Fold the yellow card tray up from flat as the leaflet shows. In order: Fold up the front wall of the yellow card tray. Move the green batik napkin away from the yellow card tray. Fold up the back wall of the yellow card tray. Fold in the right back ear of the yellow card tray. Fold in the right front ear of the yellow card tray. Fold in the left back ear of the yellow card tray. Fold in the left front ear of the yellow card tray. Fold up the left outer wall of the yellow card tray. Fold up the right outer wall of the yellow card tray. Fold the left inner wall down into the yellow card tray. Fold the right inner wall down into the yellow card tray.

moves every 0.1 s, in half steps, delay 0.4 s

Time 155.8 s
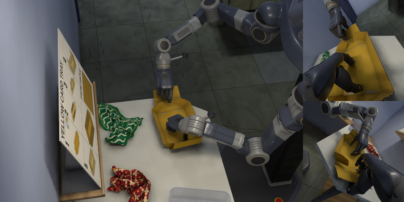C553 R524868530502598479510479403029t516517607i516578607m506544574r490540566l478539560e573811617 L534876489499600501552501414072t515500624i522412625m506414625r490460565l479461558e611862457

R514482449478500497500
R513490454478500497500
R511494457478502497500
R502474494484502499500
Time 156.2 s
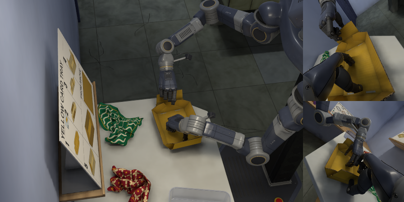C553 R527860519503594467509466406029t516516607i516578607m506544574r490540566l478539560e572813615 L534876489499600501552501414072t515500624i522412625m506414625r490459565l478461559e611862457

R490448537e512484522
R488454540e512492518
R496482517e512532493
R499500502500498500500t499500500e512556477
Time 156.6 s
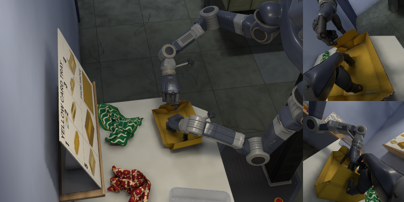C553 R530857510505588452508452413029t516516607i516578607m506544574r490540566l478539560e573821612 L534876489499600501552501414072t515500624i522412625m506414625r490459565l478461559e611861457

Re512560470
R499502497e515558467
Re514556464
Re512554460
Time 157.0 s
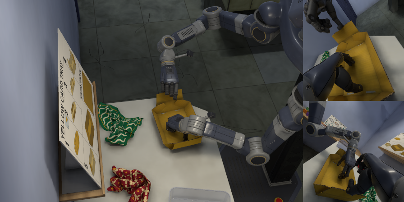C553 R528849516504587450508450414029t516517607i516578607m506544574r490540566l478539560e576822615 L534876489499600501552501414072t515500624i522412625m506414625r490459565l478461559e611862457

Re511550457
Re511546454
Rt500498502i500502502e510542452
R496502514505510496500t499491511i499510514e516534468
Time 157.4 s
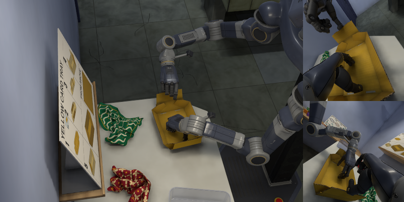C553 R528849516504587451509450414029t516516607i516578607m506544574r490540566l478539560e579835608 L534876489499600501552501414072t515500624i522412625m506414625r490459565l478461559e611862457

R490504534510522492500t498486517i499509517e523520494
R487502546511528490500t496490514
R486502551512530489500t501496507i500503505
R487502549514530490500t502500502
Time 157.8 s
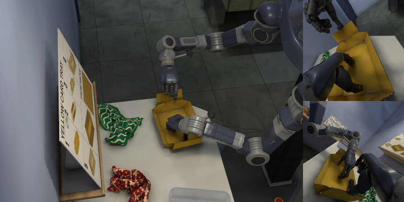C553 R528849516504587451508451413031t516515608i516579609m506544574r490540566l478539560e582845598 L534876489499600501552501414072t515500624i522412625m506414625r490459565l478461559e611862457

R487502546514530490500t503500501
R485500545514530490500t500499500
R485500545515530488500
R486500543515530488500
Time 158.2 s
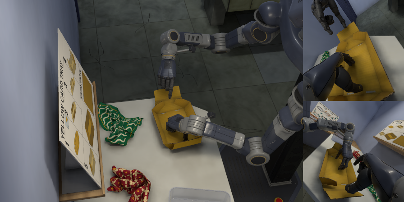C553 R525850527501591458485459410048t514504624i515589625m506544574r490540566l478539560e587848599 L534876489499600501552501414072t515500624i522412625m506414625r490459565l478461559e611862457

R484502542514528490500e507488522
R484506540514528490500e506488520
R485512538514530490500
R490524527514530490500
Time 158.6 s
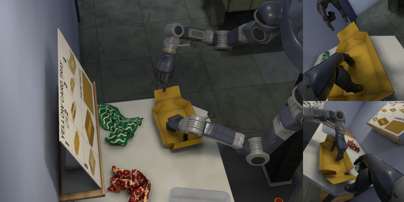C553 R522851537501595468462471412049t515503625i515590625m506544574r490540566l478539560e590847603 L534876489499600501552501414072t515500624i522412625m506414625r490459565l478461559e611862457

R498536511514530490500
R502558501510522492500
R501574496506514494500
R507558471504506498500
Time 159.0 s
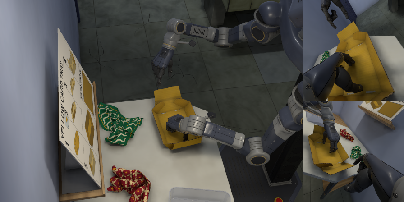C553 R519853546502597477441483421049t515503625i515590625m506544574r490540566l478539560e591845606 L534876489499600501552501414072t515500624i522412625m506414625r490459565l478461559e611861457

R515522443e503512485
R517496433
R517488437
R516498446
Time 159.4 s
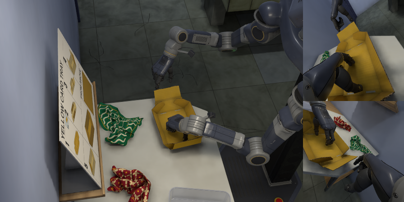C553 R519866547505598483429491430049t515503625i515590625m506544574r490540566l478539560e596850604 L534876489499600501552501414072t515500624i522412625m506414625r490459565l478461559e611861457

R512512455
R509516461
R510512463
R509510468
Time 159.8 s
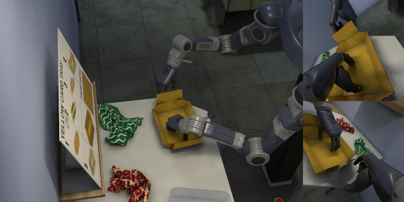C553 R523865533504599484430491430049t515503625i515590625m506544574r490540566l478539560e595852600 L534876489499600501552501414072t515500624i522412625m506414625r490459565l478461559e611862457

R506508473
R498490503
R488462545i502502500
R485440552e479468536
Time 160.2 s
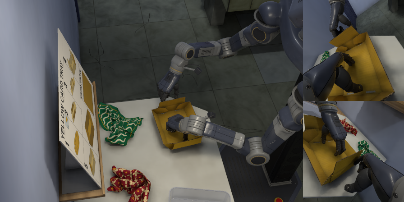C553 R525868525504599484429491430049t515503625i514590625m506544574r490540566l478539560e594853597 L534876489499600501552501414072t515500624i522412625m506414625r490459565l478461559e611862457

R490432534
R494430520i499500500
R495430516
R494456494505510496500
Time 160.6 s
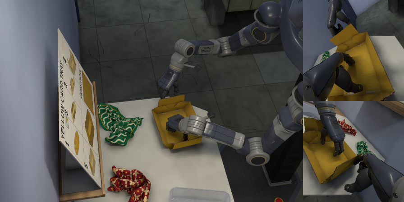C553 R524863529504599484429491430049t515503625i515590625m506544574r490540566l478539560e593852598 L534876489499600501552501414072t515500624i522412625m506414625r490459565l478461559e611862457

R496494466512522493500
R496516447516528494500
R497518443516530494500
R497518443516530494500
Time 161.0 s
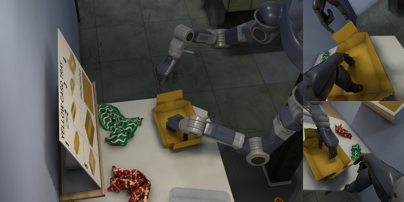C553 R522848534504599484429492430049t515503625i515591625m506544574r490540566l478539560e586845603 L534876489499600501552501414072t515500624i522412625m506414625r490459565l478461559e611862457

R495518445516530494500e447476456
R498520444516530494500e446466455
R497518446515530495500e448466447
R497512460511520498500e465478458
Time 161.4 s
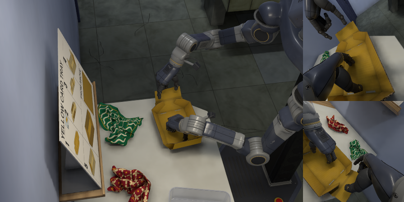C553 R522851522508600495414504449049t515503625i515591625m506544574r490540566l478539560e574840595 L534876489499600501552501414072t515500624i522412625m506414625r490459565l478461559e611862457

R499506483506508499500
hold
hold
hold
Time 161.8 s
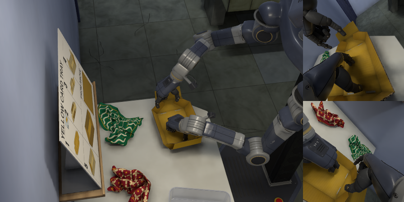C553 R522855512511599504406512467049t515503625i515591625m506544574r490540566l478539560e565834587 L534876489499600501552501414072t515500624i522412625m506414625r490459565l478461559e611862457

hold
R500500500
R502498501
hold
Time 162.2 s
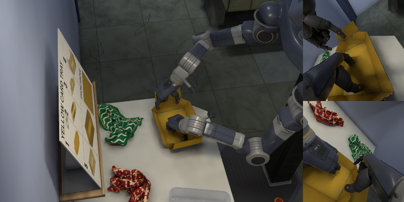C553 R522855511511599505406512468049t515503625i515591625m506544574r490540566l478539560e563833585 L534876489499600501552501414072t515500624i522412625m506414625r490459565l478461559e611862457

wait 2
Rt500498499i501503499m500500501
Rt500488499i502514497m499505515r499501505l501499501
Rt499475494i504525491m498530536r498512531l501500517
Rt500468486i505532485m498560537r496548548l496524542
Rt501473484i504522488m499573520r494582533l490565537
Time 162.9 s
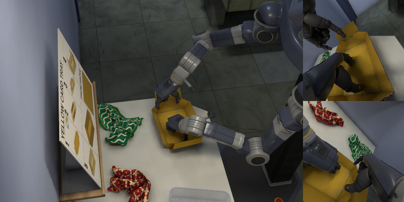C553 R522855511511599505406512468049t515503625i515591625m506544574r490540566l478539560e564833585 L534876489499600501552501414072t515500624i522412625m506414625r490459565l478461559e611862457

Rt499485488i503515490m500560498r500572510l488583507
Rt500494494r501546490l494563482
Rt500498497r502519491
Rl501508491
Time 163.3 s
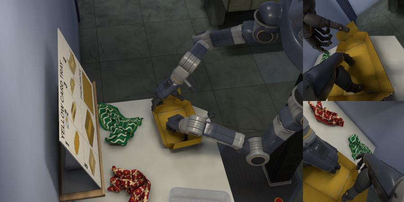C553 R522855511511599505406512468096t515474616i519620614m504584615r487565609l477547593e564833585 L534876489499600501552501414072t515500624i522412625m506414625r490459565l478461559e611862457

R498518499m500501500
R494546498
R494568498498500499500
R497576498
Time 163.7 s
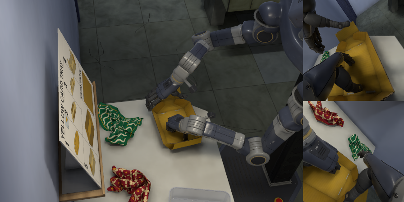C553 R522855511511599505406512468096t515464607i521629607m504629608r487629605l468624585e564833585 L534876489499600501552501414072t515500624i522412625m506414625r490459565l478461559e611862457

R512556503e527526510
R532520509e522516517
R541496510e519512515
R537488510e514508511
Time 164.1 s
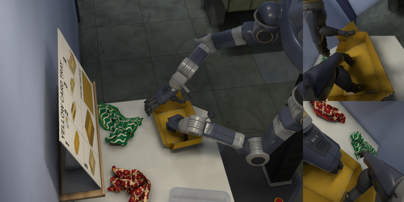C553 R521865511512599504406513468096t515464606i521629607m504630608r487631604l469625583e567837586 L534876489499600501552501414072t515500624i522412625m506414625r490459565l478461559e611862457

R531484508497500508500
R526476507494500520500
R529482507491500528500
R534498510492500531500
